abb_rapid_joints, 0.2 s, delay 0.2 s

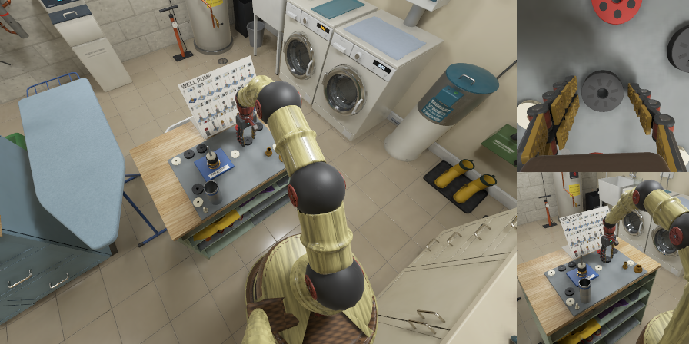R joints -8 49 22 61 0 47 -17, 759 103 836, 0 0 -100, 42 -91 0, 65. Torso joints 258. Camera 48 181 1732, 48 -9 -87, -19 -98 0
MoveAbsJ [-7.9,49.2,21.9,61.5,0.3,46.7,-16.9], vmax, fine, tool0;
g_MoveTo 65.1;
Set_torso [258.1];

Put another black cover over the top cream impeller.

MoveAbsJ [-8.0,49.3,22.0,61.5,0.0,46.3,-16.5], vmax, fine, tool0;
g_MoveTo 43.0;
